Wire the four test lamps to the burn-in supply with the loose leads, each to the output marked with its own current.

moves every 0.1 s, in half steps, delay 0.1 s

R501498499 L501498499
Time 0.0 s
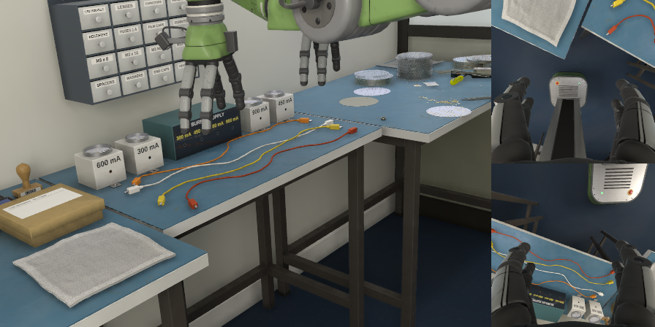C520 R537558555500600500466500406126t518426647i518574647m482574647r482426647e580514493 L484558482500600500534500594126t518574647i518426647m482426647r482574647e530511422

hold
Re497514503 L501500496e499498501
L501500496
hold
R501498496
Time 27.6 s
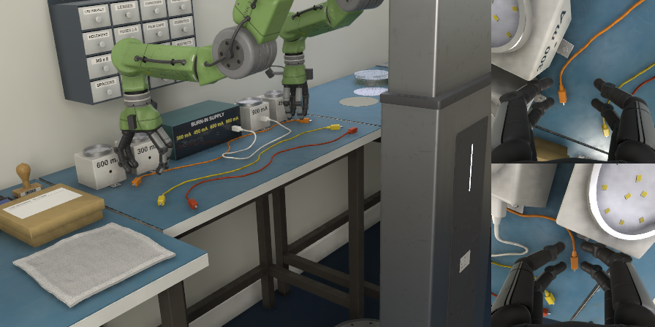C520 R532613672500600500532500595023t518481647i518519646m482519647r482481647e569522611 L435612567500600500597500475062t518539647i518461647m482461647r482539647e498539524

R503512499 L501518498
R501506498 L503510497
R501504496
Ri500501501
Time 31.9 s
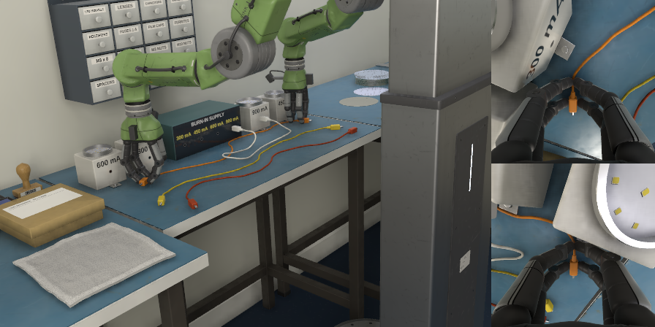C520 R532615672500600501532499595000t518496648i518508648m482515647r482486647e569522611 L435615567500600501597500475000t519506649i518492649m482486647r482514647e498539524

Rt500517491i500478488m500480491r500520491 Lt500475485i500535478m500532483r500468483
Rt500525485i500467479m500469484r500531483 Lt500473483i500537475m500533481r500467481
Rt500527483i500464476m500467481r500533480
Lt500474484
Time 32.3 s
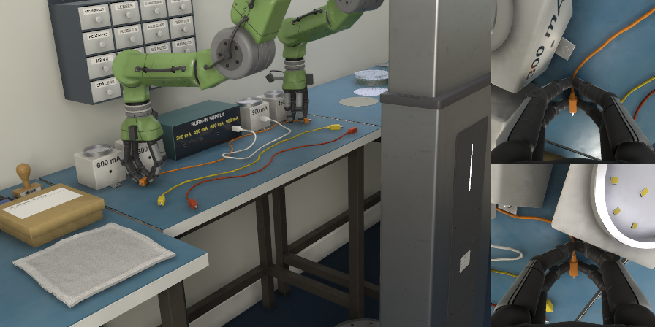C520 R532615673500600501532499595000t519498647i518507648m482512646r482489646e569522611 L435616568500600501597500475000t519504648i518494648m482488646r482512646e498539524

R501502496
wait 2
R501490496500492500500 L507492499498502499500
R504474495500484500500 L512480498498506499500
R507448494499472502500 L516456498499510502500
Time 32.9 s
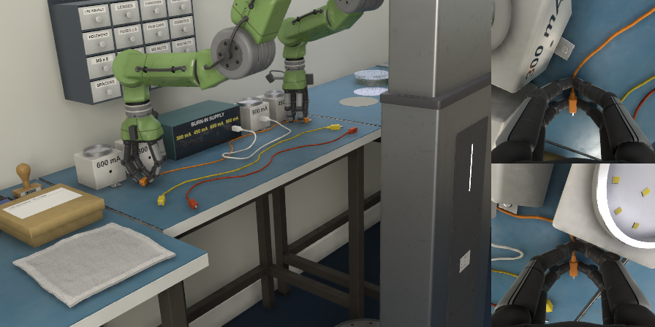C520 R532614672500600501528499596000t519498647i518508648m482512646r482489646e570522610 L436615567500600500596500474000t519505648i518494648m482488646r482512646e499540524

R513438488500460500500 L523438496499514502500
R513454490500450500500 L531428498500516500500
R509480493498446499500 L534428501501520498500
R506494496498444499500 L533444509500528500500
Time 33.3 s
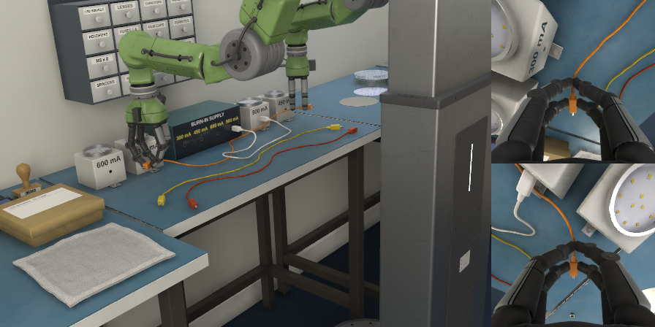C520 R534604671499600501497499600000t519498647i518508648m482512646r482489646e572521606 L441602567499600500593501464000t519505648i518494648m482488646r482512646e504540521

R506496496500444500500 L532464517498538499500
R507498494499446502500 L534480522498544499500
R507498492497446501500 L534490522501548498500
R510498491498446499500 L534494522500550500500
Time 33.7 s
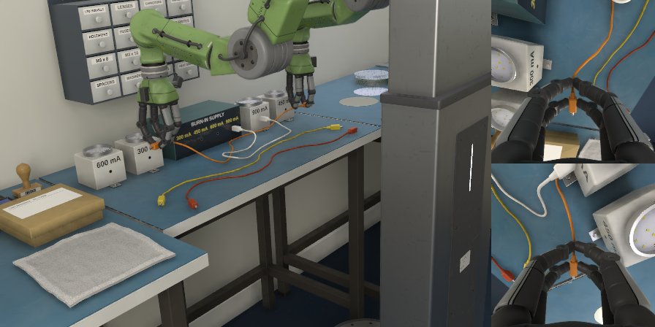C520 R535604670499600500458500591000t519498647i518508648m482512646r482489646e573522605 L448595571499600500579501439000t519505648i518494648m482488646r482512646e507539521

R510496491500446500500 L535498525500550500500
R510498491499444502500 L534498527500550500500
R509498493499444502500 L534498527500550500500
R509498493500446500500 L534498527500550500500
